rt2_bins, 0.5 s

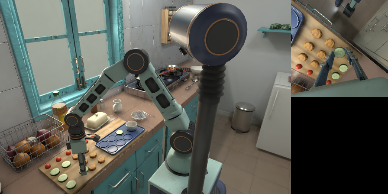R 428 230 63, 0 0 -100, -80 60 0, 44. Base. Camera -209 618 750, 52 -74 -42, -82 -58 0

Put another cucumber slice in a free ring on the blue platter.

0 131 45 134 128 128 128 174 128 128 128
